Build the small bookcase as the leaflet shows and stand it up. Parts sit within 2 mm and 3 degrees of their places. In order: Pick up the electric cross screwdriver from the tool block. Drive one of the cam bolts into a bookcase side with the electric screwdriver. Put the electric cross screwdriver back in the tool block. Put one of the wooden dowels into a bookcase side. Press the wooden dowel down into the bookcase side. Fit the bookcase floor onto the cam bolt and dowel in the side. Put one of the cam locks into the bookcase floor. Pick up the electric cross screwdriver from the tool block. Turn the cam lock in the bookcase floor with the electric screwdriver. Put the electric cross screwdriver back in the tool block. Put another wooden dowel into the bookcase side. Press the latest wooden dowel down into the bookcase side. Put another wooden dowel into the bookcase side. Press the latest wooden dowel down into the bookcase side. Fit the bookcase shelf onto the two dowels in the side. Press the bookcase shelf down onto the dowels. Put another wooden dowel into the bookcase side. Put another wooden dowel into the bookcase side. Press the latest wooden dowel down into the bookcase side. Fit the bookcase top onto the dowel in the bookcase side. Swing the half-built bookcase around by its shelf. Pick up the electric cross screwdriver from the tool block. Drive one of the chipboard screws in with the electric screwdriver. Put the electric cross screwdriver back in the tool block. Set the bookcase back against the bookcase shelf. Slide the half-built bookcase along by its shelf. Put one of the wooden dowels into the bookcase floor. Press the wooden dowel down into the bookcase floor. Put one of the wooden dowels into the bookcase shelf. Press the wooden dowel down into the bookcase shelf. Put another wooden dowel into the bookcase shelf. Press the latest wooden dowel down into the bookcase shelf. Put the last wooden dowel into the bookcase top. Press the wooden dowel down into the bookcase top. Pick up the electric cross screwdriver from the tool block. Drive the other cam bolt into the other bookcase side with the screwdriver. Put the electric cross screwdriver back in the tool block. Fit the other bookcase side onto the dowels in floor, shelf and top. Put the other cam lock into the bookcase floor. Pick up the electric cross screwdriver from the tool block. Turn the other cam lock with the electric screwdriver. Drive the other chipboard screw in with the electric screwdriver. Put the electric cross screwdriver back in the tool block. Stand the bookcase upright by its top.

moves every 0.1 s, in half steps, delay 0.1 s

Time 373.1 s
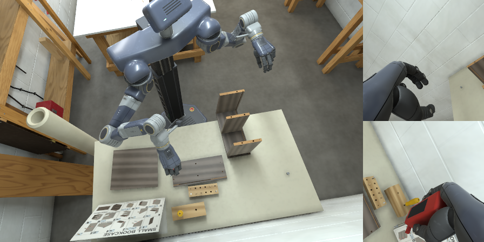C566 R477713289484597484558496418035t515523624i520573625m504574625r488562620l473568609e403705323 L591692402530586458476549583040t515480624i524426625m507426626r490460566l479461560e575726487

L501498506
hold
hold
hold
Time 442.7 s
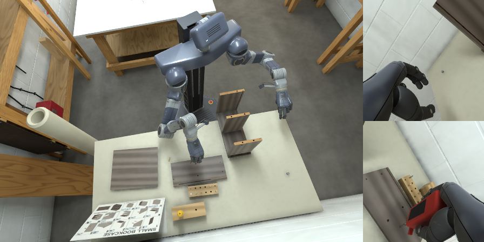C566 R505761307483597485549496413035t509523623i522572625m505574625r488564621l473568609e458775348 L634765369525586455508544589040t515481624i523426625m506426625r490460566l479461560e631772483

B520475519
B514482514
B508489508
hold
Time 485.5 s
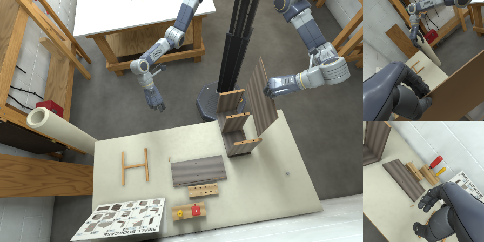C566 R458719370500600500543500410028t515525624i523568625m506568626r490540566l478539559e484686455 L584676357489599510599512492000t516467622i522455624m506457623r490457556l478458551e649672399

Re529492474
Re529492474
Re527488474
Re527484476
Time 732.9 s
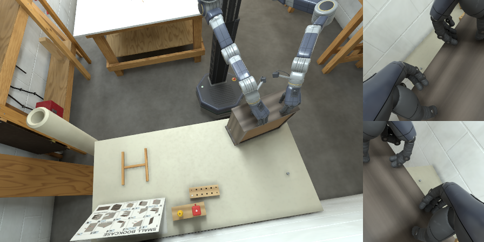C566 R589736356499600503572503430035t514520625i521570625m504571625r488574621l473576609e559710442 L624736369500600502508498600047t521490626i524427625m506429625r490460566l478461560e667669461

R497454510496498497500 L499452506t497495499m500497500e503470506
R476450529489500495500t500499500i500501500 L497460510t494490498m500499499e500482502
R456466546485502496500 Lt494490498m500500499e498498498
R464486533490500497500 Lt496494499
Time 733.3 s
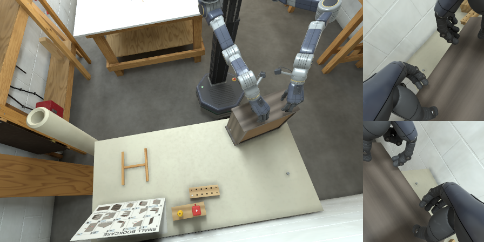C566 R585727360501600496571496430037t515521625i521573625m504573625r488574621l473576609e559714445 L624729370500600501507499600041t517482625i524427625m506426625r490460566l478461560e667664462

hold
hold
hold
hold
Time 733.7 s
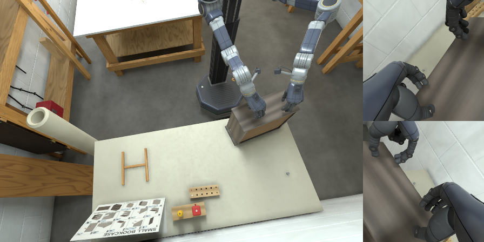C566 R583727361502600495572495430038t515520625i521573625m504573625r488574621l473576609e559715446 L624729369500600501507499600038t515480624i524427625m506426625r490460566l478461560e667664462

R499500506
hold
hold
hold
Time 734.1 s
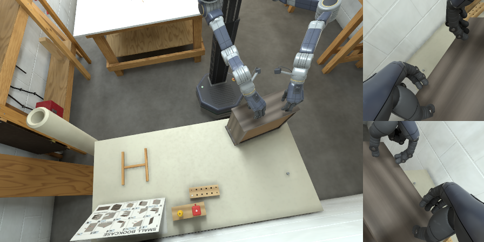C566 R583727361502600495572495430038t515520625i521573625m504573625r488574621l473576609e559716446 L624729369500600501507499600038t515480624i524427625m506426625r490460566l478461560e667664462

R464480531488502498500 L498498502
R427462560477504495500 L499496504
R413456574473504494500 L497494508498502500500
R413456574471504494500
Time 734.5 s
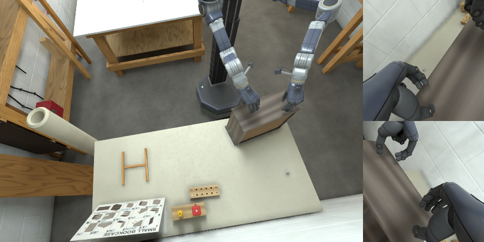C566 R572721370505598481570483430038t515520625i521573625m504573625r488574621l473576609e557725453 L624729370500600501508499600038t515480624i524427625m506426625r490460566l478461560e668664462

R415460572473502494500 L499498504
R416466570475502493500
R418466567475502493500
R420466565477502495500e480522517
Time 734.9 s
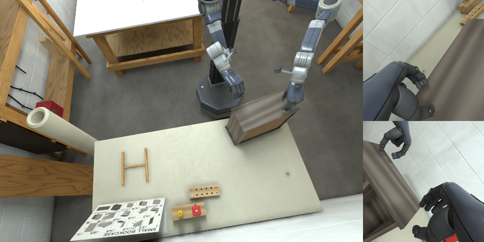C566 R554712385509591460567465434038t515520625i521573625m504573625r488574621l473576609e551734460 L624728370500600500508500600038t515480624i524427625m506426625r490460566l478461560e668664462

R431472558479502495500e483514512
R446478546485500496500e485510506
R469488526492500499500e490504499
R489496510
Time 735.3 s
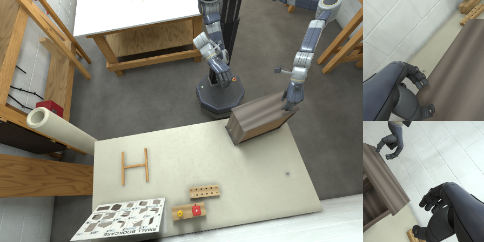C566 R542707394511586450565456439038t515520625i521573625m504573625r488574621l473576609e548737461 L624728370500600500508500600038t515480624i524427625m506426625r490460566l478461560e668664462

R500500502
hold
hold
hold
R501498504
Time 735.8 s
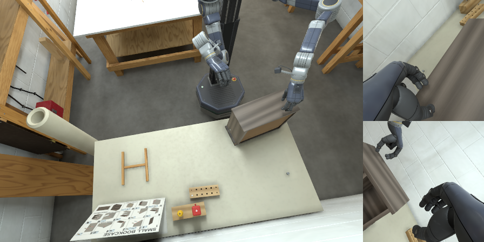C566 R542707394511586450565456439038t515520625i521573625m504573625r488574621l473576609e548737461 L624728370500600500508500600038t515480624i524427625m506426625r490460566l478461560e668664462

R503500504
R503500504
hold
hold
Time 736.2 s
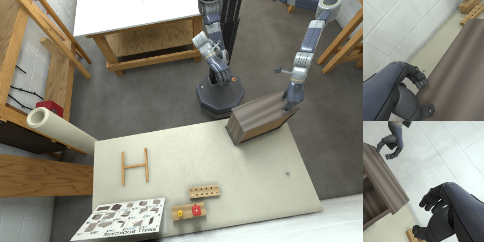C566 R543707394511586450565456439038t515520625i521573625m504573625r488574621l473576609e548737461 L624728370500600500508500600038t515480624i524427625m506426625r490460566l478461560e668664462

R498498502 L501498504
R498494500498500498500
R498484498496502499500e494498497
R497474494492502499500e485498492
R497464490488502500500e480496487
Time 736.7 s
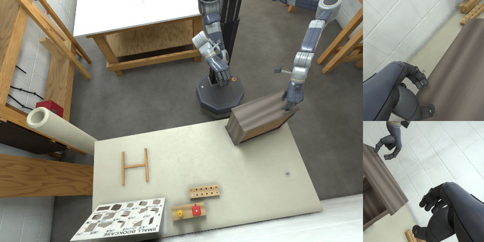C566 R542705393511585448565454439038t515520625i521573625m504573625r488574621l473576609e547736460 L624728370500600500508500600038t515480624i524427625m506426625r490460566l478461560e668664462

R496456488486502500500e476494483
R496446488484504500500e467492482
R496440488482504500500e461492481
R499436492480502499500e455492482
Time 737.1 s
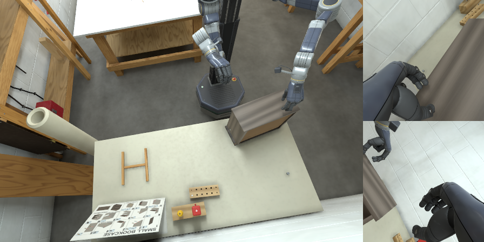C566 R542694390509579439564448443038t515520625i521573625m504573625r488574621l473576609e540735456 L624728370500600500508500600038t515480624i524427625m506426625r490460566l478461560e668664462

R501436494480502499500e449490481
R503436496480500501500e441488482
R506438499480498503500e434486487
R510444501482498502500e430486491
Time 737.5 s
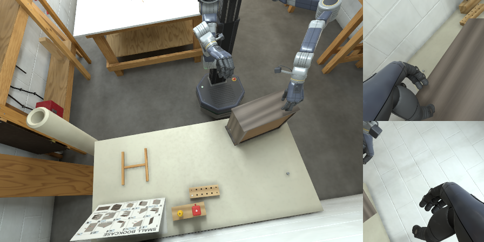C566 R542680387509569428564440451038t515520625i521573625m504573625r488574621l473576609e527732452 L624728370500600500508500600038t515480624i524427625m506426625r490460566l478461560e668664462

R515456504484498504500e427486496
R517466506488496504500e421484500
R517480506492494503500e418482507
R517496506497494504500e419482515
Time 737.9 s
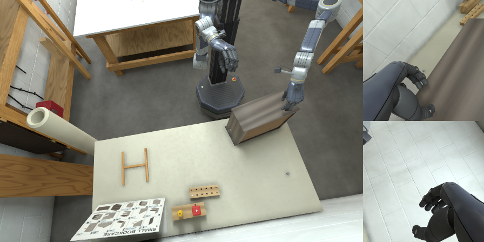C566 R545671387508561422566438458038t515520625i521573625m504573625r488574621l473576609e509728452 L624728370500600500508500600038t515480624i524427625m506426625r490460566l478461560e668664462

R517510506501494504500e420480521
R515522506506494503500e421478527
R511536507510494503500e424478532
R505548507514496502500e428478538
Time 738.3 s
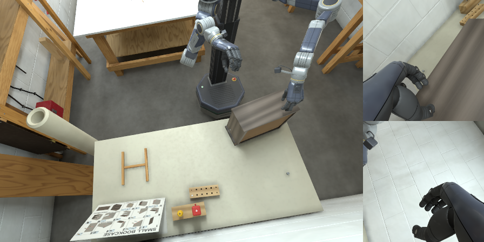C566 R548675388509564424570441459038t515520625i521573625m504573625r488574621l473576609e492723458 L624728370500600500508500600038t515480624i524427625m506426625r490460566l478461560e668664462

R501556508516498502500e435478539
R497558508518498500500e439480542
R491562511520500497500e447480543
R487562512522502497500e453480543
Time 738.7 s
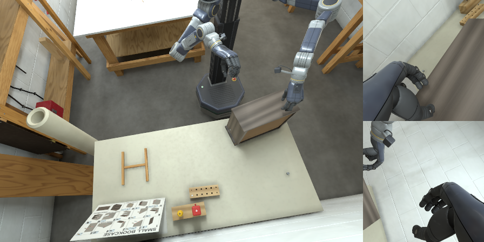C566 R548688389510573433571447453038t515520625i521573625m504573625r488574621l473576609e478719467 L624728370500600500508500600038t515480624i524427625m506426625r490460566l478461560e668664462

R485558512520504495500e461482540
R485552512518504496500e467484537
R486546514516504496500e474484530
R488538514514504496500e479486525
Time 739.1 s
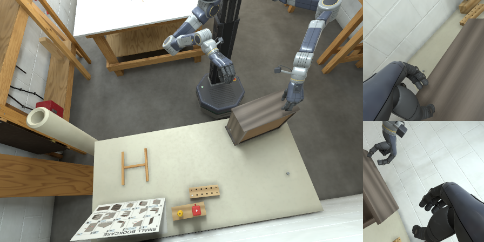C566 R544701392511582443568452444038t515520625i521573625m504573625r488574621l473576609e471715476 L624728370500600500508500600038t515480624i524427625m506426625r490460566l478461560e668664462

R491530511512502496500e486490518
R493520509508502499500e491492511
R497508504504502499500
hold
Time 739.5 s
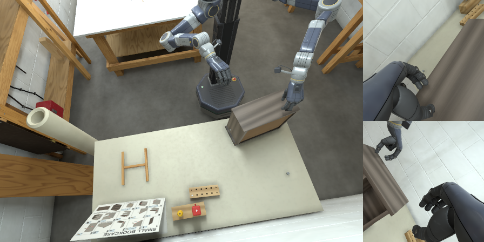C566 R542707394511586450565455439038t515520625i521573625m504573625r488574621l473576609e468714480 L624728370500600500508500600038t515480624i524427625m506426625r490460566l478461560e668664462

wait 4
R503498504
hold
hold
hold
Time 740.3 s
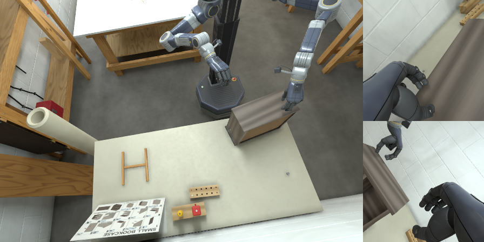C566 R542707394511586450565456439038t515520625i521573625m504573625r488574621l473576609e469714479 L624728370500600500508500600038t515480624i524427625m506426625r490460566l478461560e668664462

Rt501498500i500503501m500499499
Rt500490501i498512502m500487491r500492497l500497500
Rt500479501i496523501m501475475r501478484l503482494
Rt500472499i495527498m501476462r502469464l506466478
Rt500477497i496520496m503485461r501476454l506468457
Ri498510497m501497478r501490463l503482461
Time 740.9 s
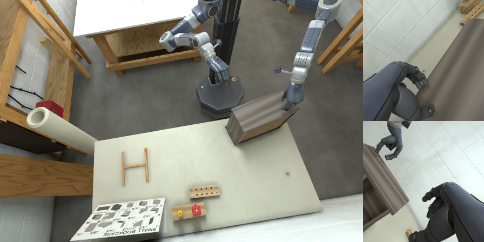C566 R542707394511586450565456439062t515496625i517600626m506546593r489545594l478548595e469714479 L624728370500600500508500600038t515480624i524427625m506426625r490460566l478461560e668664462

Rm500498491l500497476
Rm500499496l500500493
Rl501500498
Rl501500498
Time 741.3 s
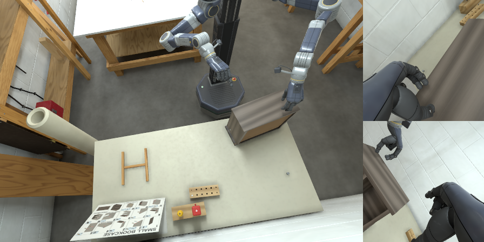C566 R542707394511586450565456439071t515488623i515604624m506543576r490540567l478538563e469714479 L624728370500600500508500600038t515480624i524427625m506426625r490460566l478461560e668664462

Rm500500499
hold
Rl500501499
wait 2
Rl500500499
L503498508
L510498529496496499500
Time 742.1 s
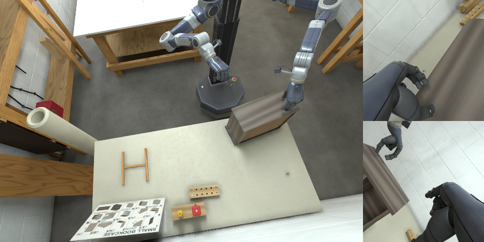C566 R542707394511586450565456439071t515488623i515604624m506543574r490540566l478539560e469714479 L624728370500600500508500600038t515480624i524427625m506426625r490460566l478461560e668664462

L517498554492492499500
L525498579490490499500e549456546
L529500597488488500500e550450556
R503498504 L530500603488488500500e552468560
